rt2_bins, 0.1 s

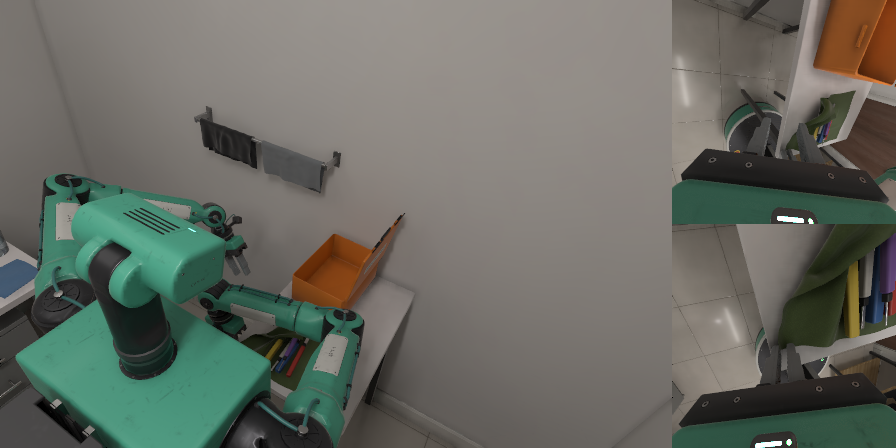R 382 157 19, 0 -24 -97, 1 -97 24, 10. L 559 269 128, 0 -50 -87, 1 -87 50, 39. Base. Camera -138 -368 1063, 72 33 -61, 49 -87 10

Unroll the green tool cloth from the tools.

0 128 128 128 128 128 128 211 128 128 128 128 128 128 164 128 128 128
